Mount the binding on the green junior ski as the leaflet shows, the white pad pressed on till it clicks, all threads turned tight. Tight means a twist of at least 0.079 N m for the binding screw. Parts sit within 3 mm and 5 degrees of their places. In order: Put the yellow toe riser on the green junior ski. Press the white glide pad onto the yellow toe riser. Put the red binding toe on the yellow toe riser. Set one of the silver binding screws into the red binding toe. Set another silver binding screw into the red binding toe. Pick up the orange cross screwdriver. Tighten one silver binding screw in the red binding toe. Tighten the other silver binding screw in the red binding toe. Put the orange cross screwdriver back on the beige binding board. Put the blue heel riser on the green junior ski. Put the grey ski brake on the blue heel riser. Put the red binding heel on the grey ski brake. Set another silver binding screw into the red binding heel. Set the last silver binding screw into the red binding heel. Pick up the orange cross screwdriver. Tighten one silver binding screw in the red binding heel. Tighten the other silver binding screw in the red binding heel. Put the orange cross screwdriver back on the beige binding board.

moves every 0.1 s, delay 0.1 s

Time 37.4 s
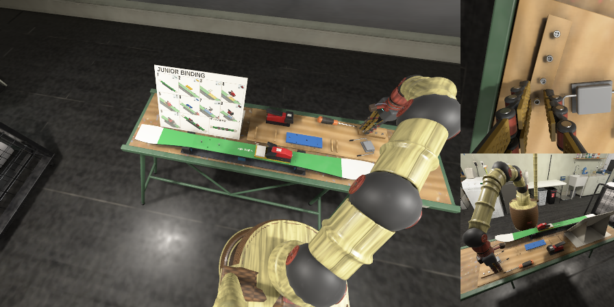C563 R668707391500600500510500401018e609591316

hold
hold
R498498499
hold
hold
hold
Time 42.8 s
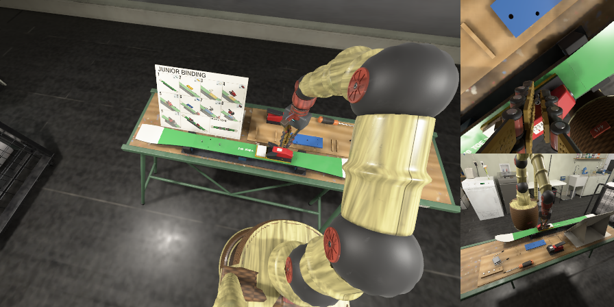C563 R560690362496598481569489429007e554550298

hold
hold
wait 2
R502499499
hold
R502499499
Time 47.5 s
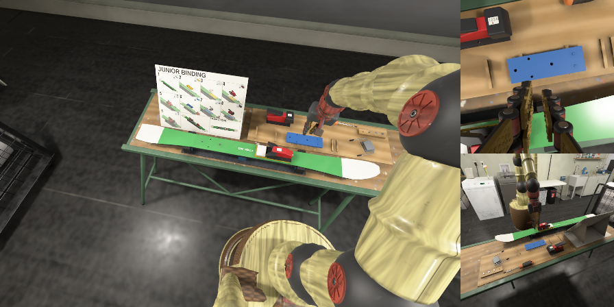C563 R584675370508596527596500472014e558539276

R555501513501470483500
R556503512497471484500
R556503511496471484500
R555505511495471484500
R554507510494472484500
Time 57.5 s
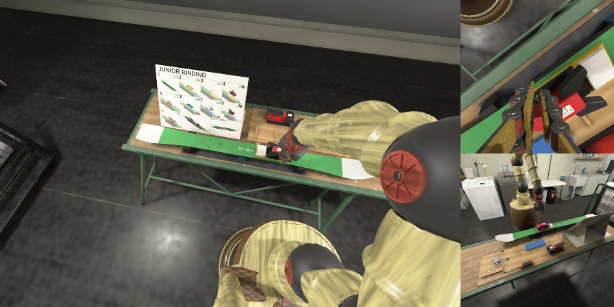C563 R555690344504598519431489571008e549542264

R501501500
R501501499
R501501499
R501502499
R501503499
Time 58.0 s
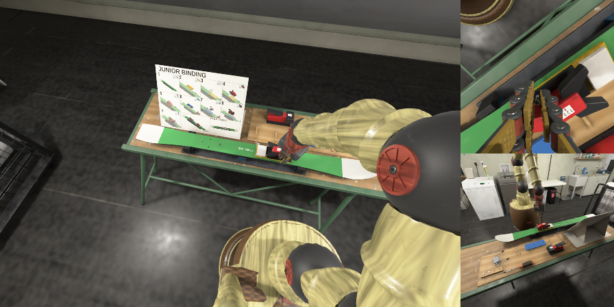C563 R555691345504598519430489571008e549542266

R501503499
R501503499
hold
hold
hold
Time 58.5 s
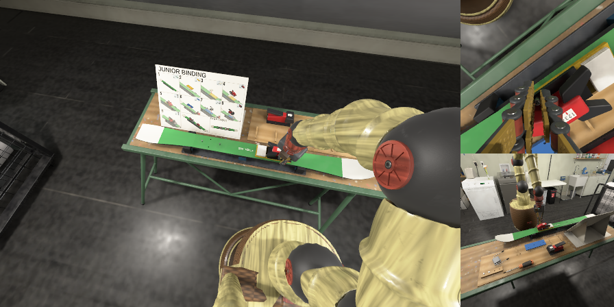C563 R555693345504598519430489571008e549543267

R500499499500500500510
R500499499500500500505
hold
R501499499
hold
hold
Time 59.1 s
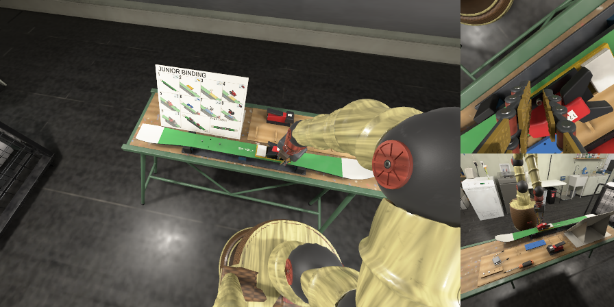C563 R555693345504598519430489571017e549543267

hold
hold
R500494497
R500488494
R500482493
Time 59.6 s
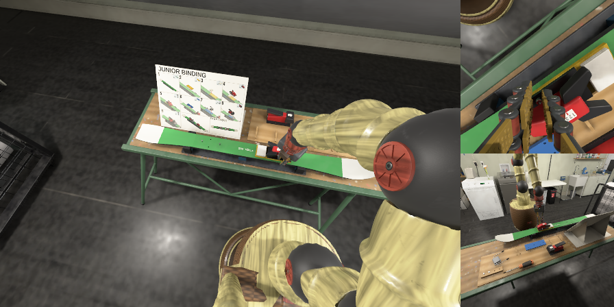C563 R555692344504598519430489571013e549543267

R501478494
R505474500500503501500
R511472507501506501500
R523476519503509502500
R533482529506511502529
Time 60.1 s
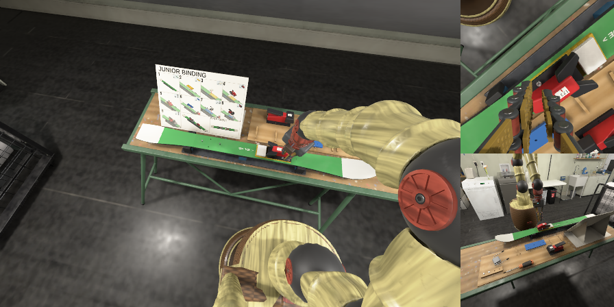C563 R557681345504598520433487573013e549539258

R538488534510513501500
R539492535512514500500
R539495534510514500500
R539498534508514500500
R539501535506513501500
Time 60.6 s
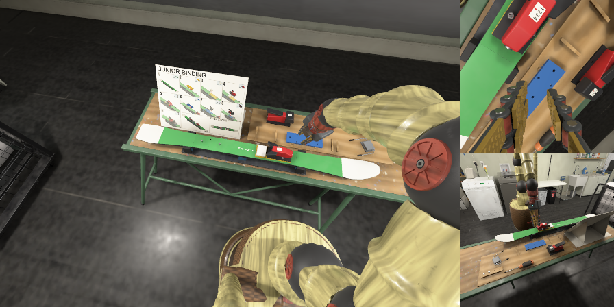C563 R578675364508594534454473585030e553540264

R539504534504513501500
R539506534504514501500
R538508534504514502500
R538510533504513502500
R537513532503513503500
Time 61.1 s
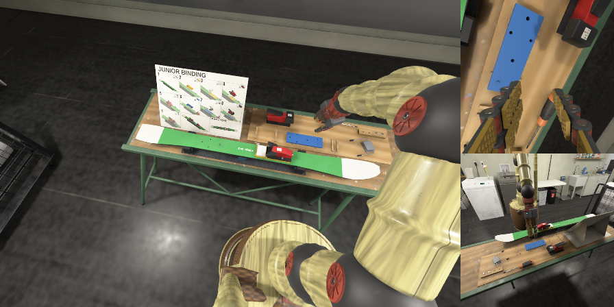C563 R596678381512592538475466591042e562546280

R536516531498513504500
R535518531493513506500
R532521529487513508500
R529523526483513510500
R526523522483512509500
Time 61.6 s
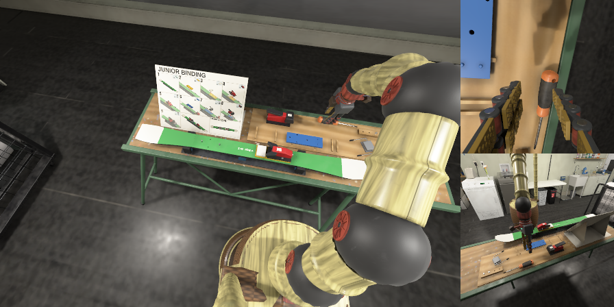C563 R616689399509597522503478597042e574559302

R523523518485510508500
R516519513490508505500
R510513508495506502500
R504505503
R500500500500501499500
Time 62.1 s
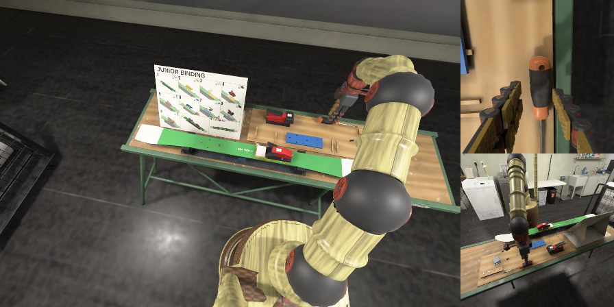C563 R625700406499600500520500598042e585580320

hold
R499499500
hold
hold
hold
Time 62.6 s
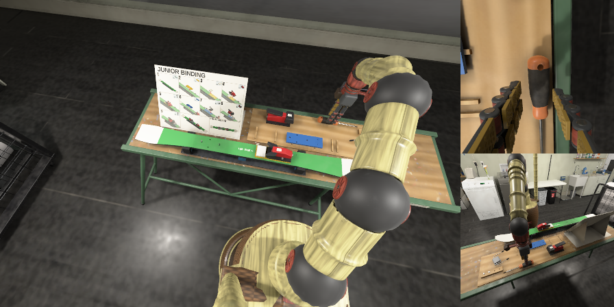C563 R626701407500600500520500598042e586581322

R498497499
hold
R498498500
hold
hold
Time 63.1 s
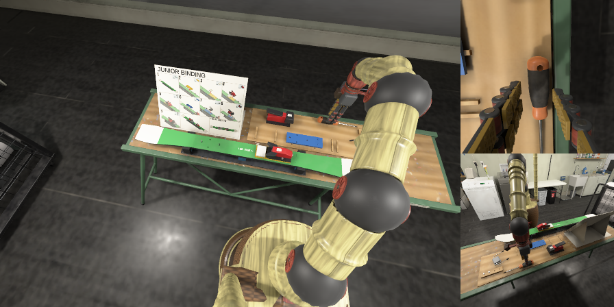C563 R625700407500600500520500598042e586581322

R500504500
R500510500
R500516500
R499518499
R499516498
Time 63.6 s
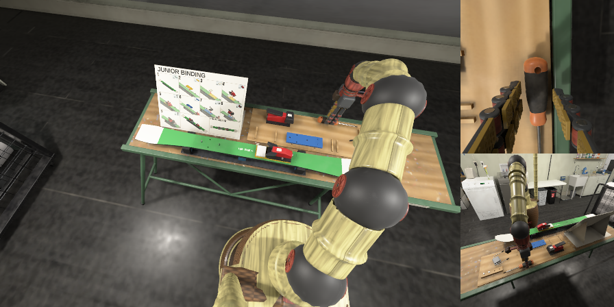C563 R626706408500600500520500598042e587584323

R499510499
hold
hold
R499498499501500500486
hold
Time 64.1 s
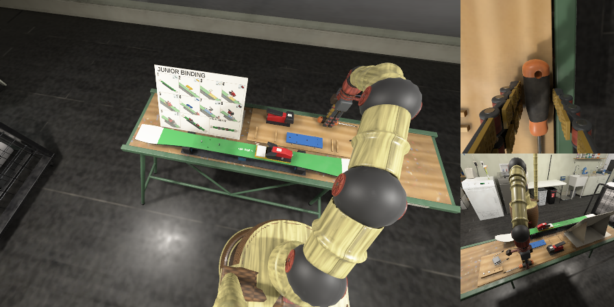C563 R625710407500600500520500598042e587587324

hold
hold
hold
hold
hold
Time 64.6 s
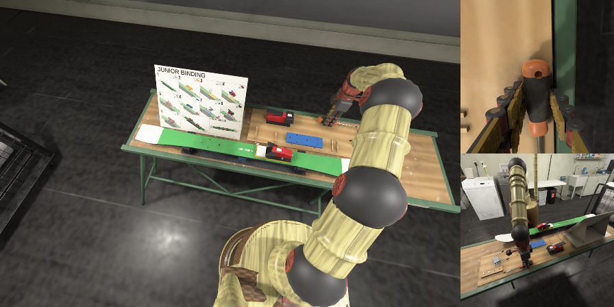C563 R625710407500600501520499598032e587587324

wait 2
R499497499
R499490499
R499481499500500501500
R499470498501500507500
R500463497503500516500
R502455495505500526500
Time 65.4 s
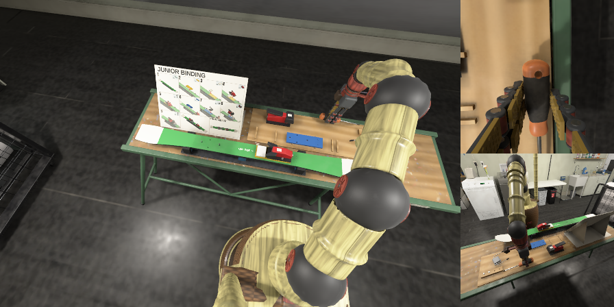C563 R626702407493600502520499598032e588584322

R505450492506500533500
R512451487508500536500
R517457482508499535500
R518473480507499529500
R516490482504499520500
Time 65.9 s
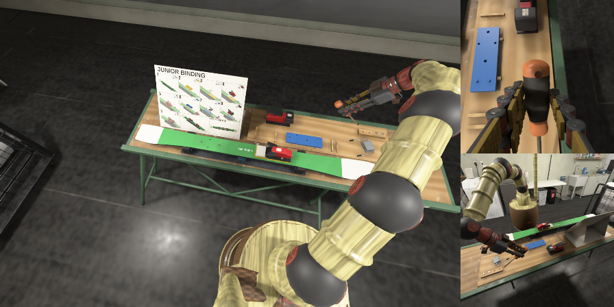C563 R631679401441580513520499598032e607587315

R510505488502500510500
R506512494
R505513496
R508509496499500497500
R513498496498500491500
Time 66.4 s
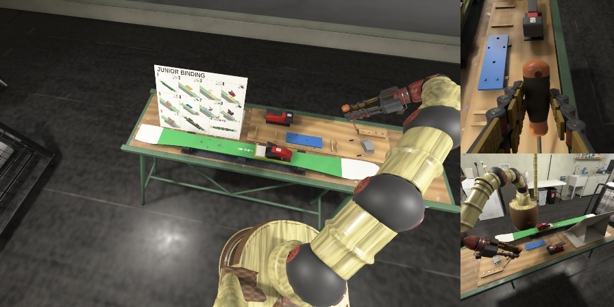C563 R637684397431571515520500598032e616597314

R515489495497500485500
R516483495497500481500
R516483495496500480500
R517485495496500481500
R518487496496500481500
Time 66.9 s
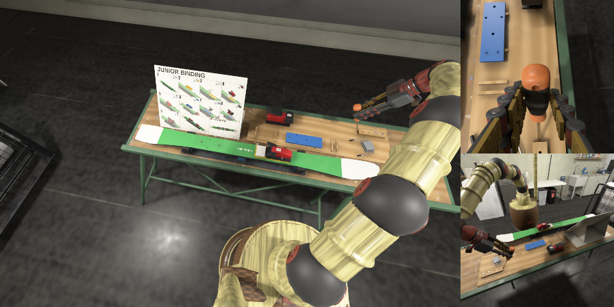C563 R645678395454588510520499598032e612587312

R519489495496500481500
R519489495496500481500
R518491494496500481500
R518493495496500482500
R516495495496500484500
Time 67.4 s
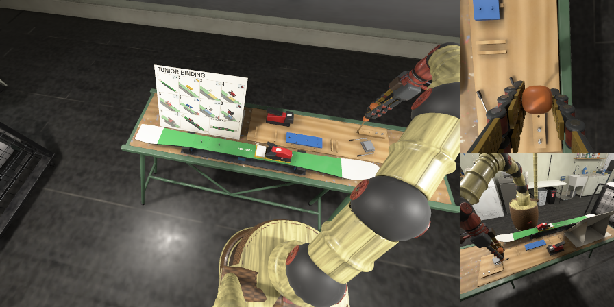C563 R656674393485599504520499598032e604577310

R512496496497500488490
R506497497499500493500
R502498499500500497500
hold
hold
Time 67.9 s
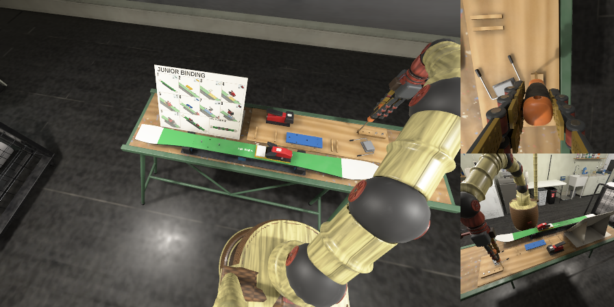C563 R661673392499600501520499598032e601574310

hold
hold
R498497499500500499500
hold
hold
R499498498
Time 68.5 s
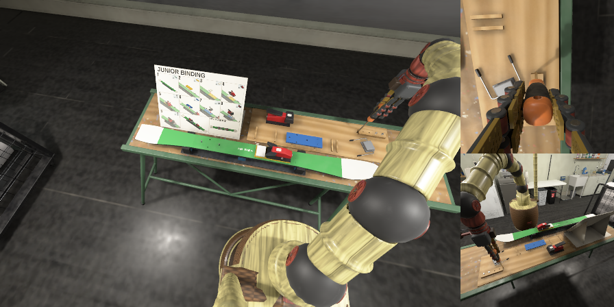C563 R661673392500600501520499598031e600574310

hold
hold
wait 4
R498498498
hold
hold
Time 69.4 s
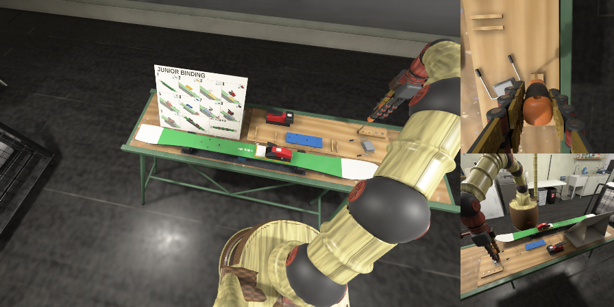C563 R661673392500600501520499598031e600574310

hold
R499498499
R499497499
R498490499
R495480499
R490470497500499500500
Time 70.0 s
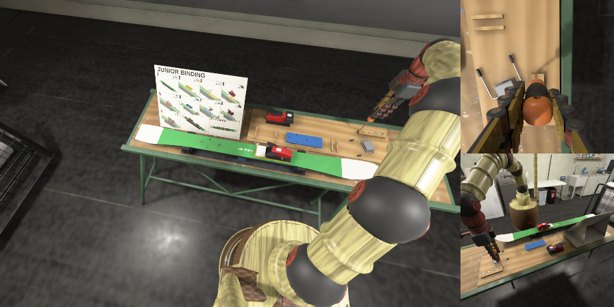C563 R661672392500600501520499598031e600573310

R484465495500498500500
R473462492500497500500
R463463488500497500500
R455469485499497500500
R451474484499496501500
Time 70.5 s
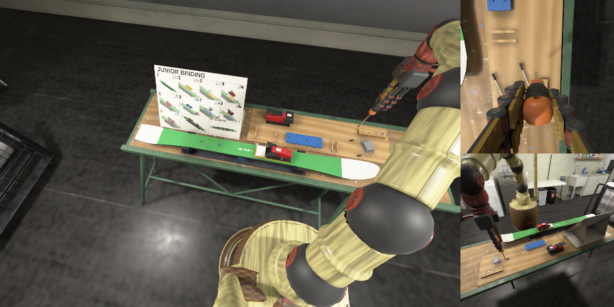C563 R650655389501600501516499599031e591561303

R450480483499496501500
R449483483500496501500
R448487483499496501500
R447489483499497501500
R446491483499497501500
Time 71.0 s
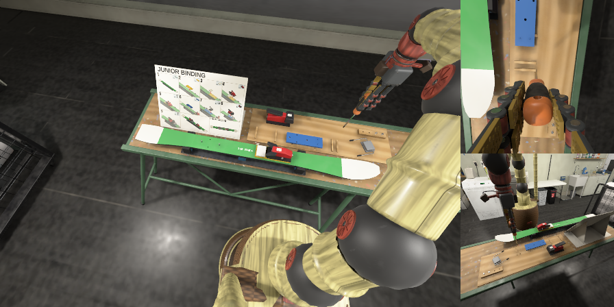C563 R624645381501600501509499600031e575546291

R446493483500496501500
R446494482500496501500
R447496482499496501500
R447497482499496501500
R447499482499496501500
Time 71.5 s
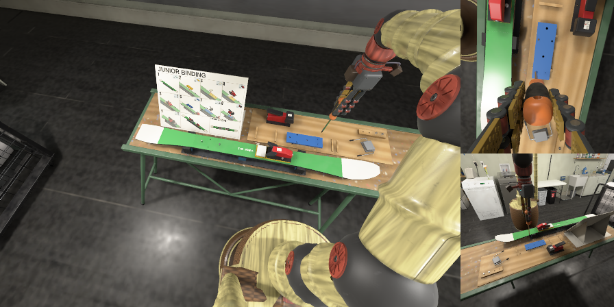C563 R596642372501600501503499600031e562538278

R447500482500497501500
R448500483500497501500
R449502483500496501500
R453505484499496501500
R467511488
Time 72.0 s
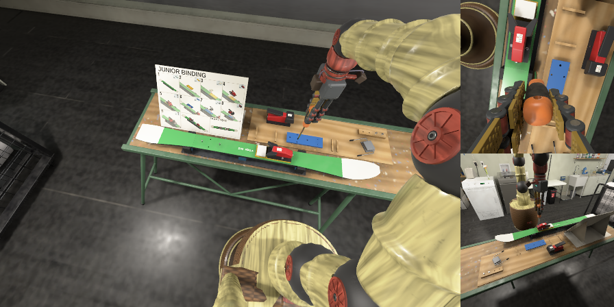C563 R569643364501600501496499600031e552534267

R482516492
R494517496
R499514497
R501508497
R500503498
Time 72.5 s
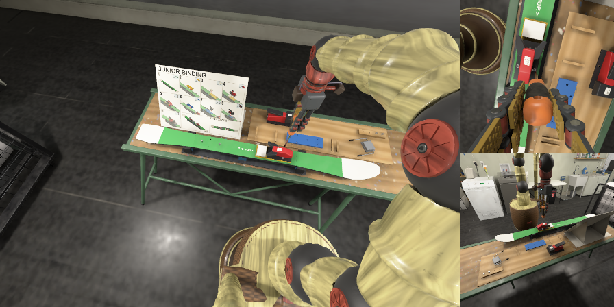C563 R559651360500600500494500600031e550535266

hold
hold
hold
hold
hold
R502498498
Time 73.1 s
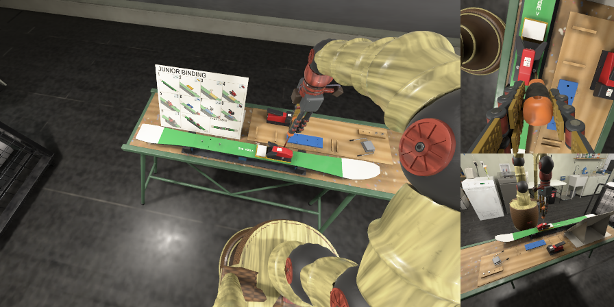C563 R559652360500600500494500600031e550535267

R503498498
hold
R502498499
hold
hold
R501499498501494500500
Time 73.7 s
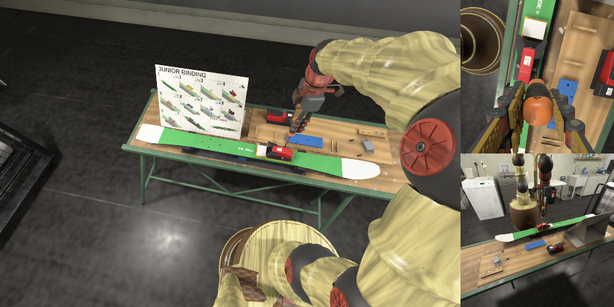C563 R559652360500600500494500600031e550535267

R500500496501487500500
R500500495501480500500
R500500495502475501500
R500500495501476501500
R500500495501482500500
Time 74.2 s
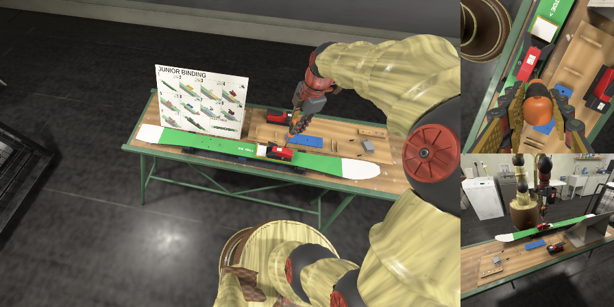C563 R559653359500600502467498594031e550535265

R501501497500489500500
R501502498
R501503498500499500500
R501503498
R501503498
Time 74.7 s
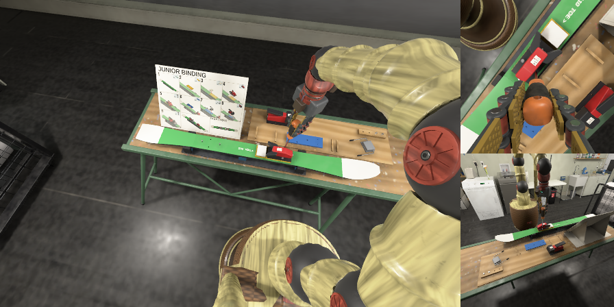C563 R559654358499600502451498587031e550535265

R501503498
hold
R501502499
hold
hold
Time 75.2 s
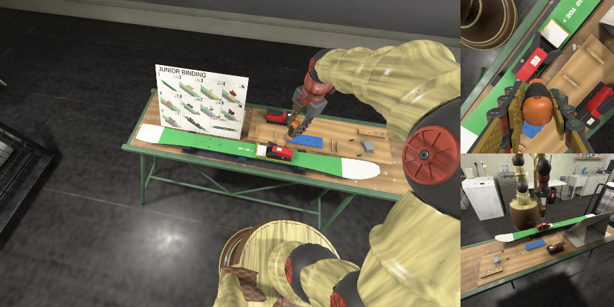C563 R559655358499600502450497587031e550535265

R501502498500523500500
R501501498500547500500
R501501499500557500500
R501501499500558500500
R501501499500558499500
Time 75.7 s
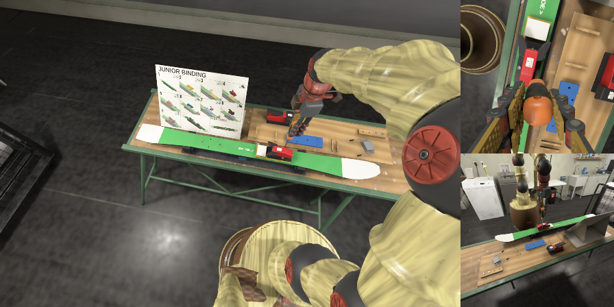C563 R559655358500600503502497600031e550535265

R501501499500558499500
R502501499500558500500
R502501499500557500500
R502501499500557499500
R502501498500558499500
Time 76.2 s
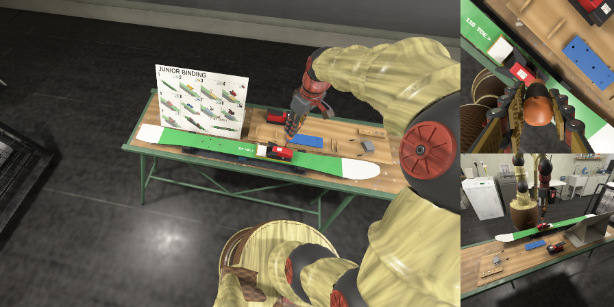C563 R559655359501600501588498547031e550535267

R502501498500558499500
R502501498500558499500
R502501498500558499500
R502501498500558499500
R502501497500558499500
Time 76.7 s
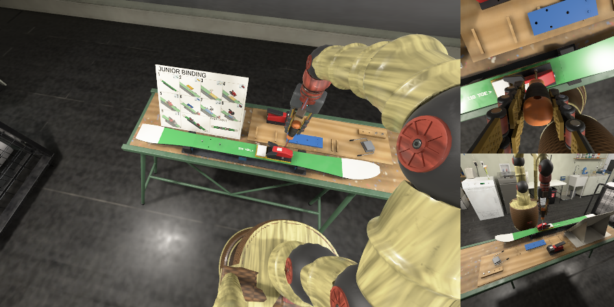C563 R559655359501600499584498446031e551535268

R502501497500558499500
R501501497500558499500
R501501498500558499500
R501501498499557499500
R501501498499557499500
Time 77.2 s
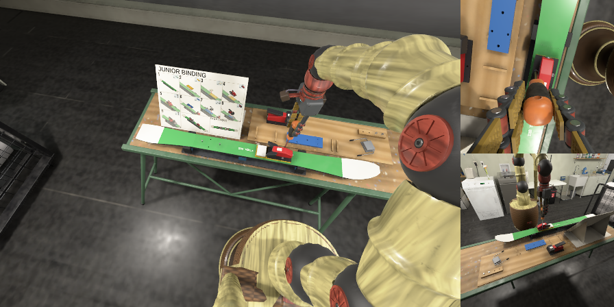C563 R559655358499600499494499400031e551535268

R501501497500558499500
R501501497500558499500
R501501497500558499500
R500500498499554499500
R500498498499535500500
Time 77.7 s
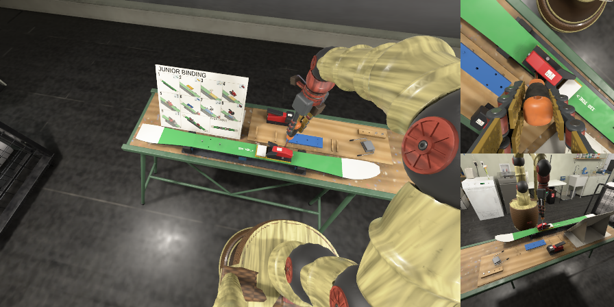C563 R559655358498600500410498456031e551535267

R501497498499509500500
R501496498500478500500
R501496498500455500500
R501497499500444500500
R501499500500442500500
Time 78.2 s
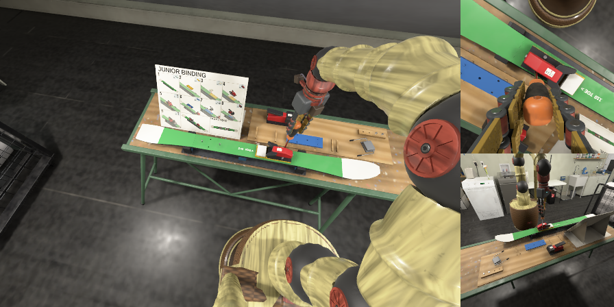C563 R559655357498600500412498452031e551535266

R501499500500442500500
R502498499500441500500
R502498499500441500500
R501498499500442500500
R501499499500442500500
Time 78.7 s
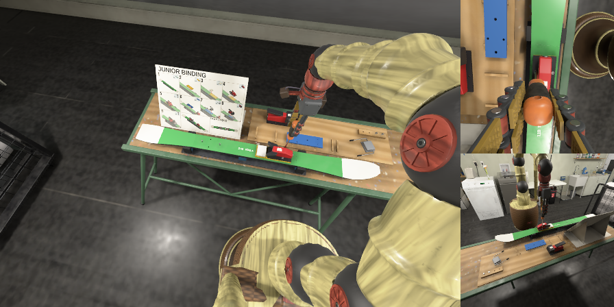C563 R559655358500600498490498400031e551535267

R501499499500441500500
R501498499500441500500
R501498499500442500500
R501498499500442500500
R500498499500441500500
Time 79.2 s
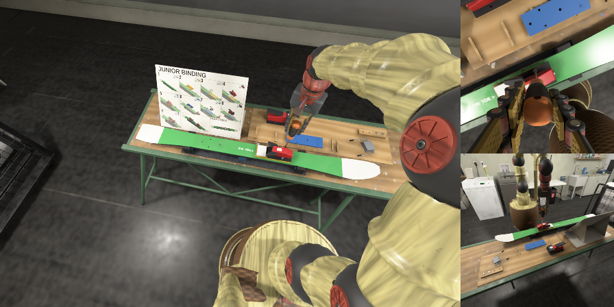C563 R559655358502600499584498445031e550535267

R500498499500441500500
R500499499500442500500
R500499498500442500500
R500498498500441500500
R501498498500441500500
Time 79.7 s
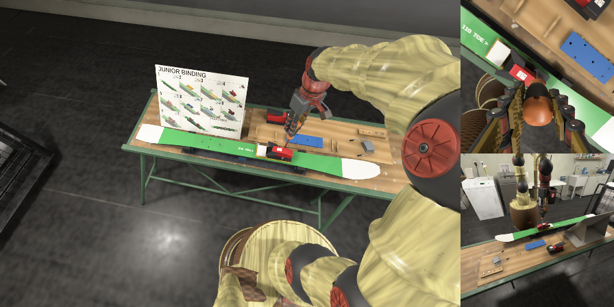C563 R559655358502600501582498557031e550534266

R501498498500442501500
R501498498500442501500
R501499498500445500500
R501501499501465500500
R501502499501491500500
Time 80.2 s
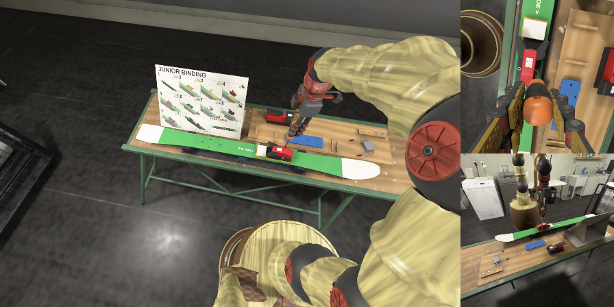C563 R559655358500600502489498599031e550534265

R501501499500522500500
R501501499500546500500
R501501499500557500500
R501501499500559500500
R502501500500560500500
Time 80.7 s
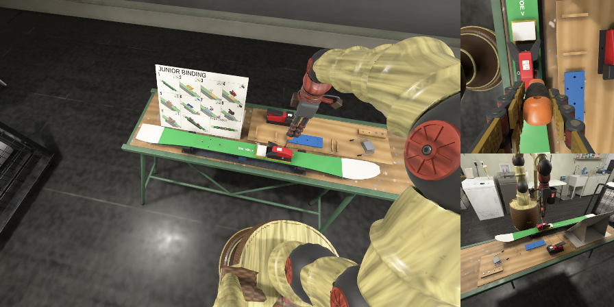C563 R559655358501600503522497597031e550534266

R502501499500560500500
R502501499500560500500
R502501499500559499500
R502501498500559499500
R502501498500560499500
